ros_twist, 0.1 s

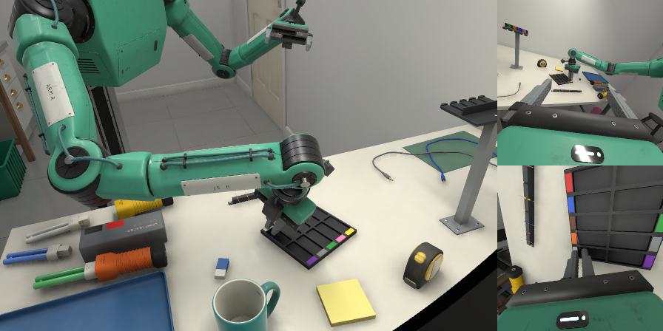R 611 -354 27, -30 20 -93, 84 -40 -36, 8. L 534 151 277, 15 -99 -7, -97 -16 20, 110. Camera 762 -900 542, -28 79 -54, 95 30 -6

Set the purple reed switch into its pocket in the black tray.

right_twist: {linear: {x: 0.003, y: 0.009, z: -0.015}, angular: {x: 0.00, y: 0.00, z: 0.00}}
right_gripper: {position: 0.009}
left_twist: {linear: {x: 0.000, y: 0.000, z: 0.000}, angular: {x: 0.00, y: 0.00, z: 0.00}}
left_gripper: {position: 0.110}
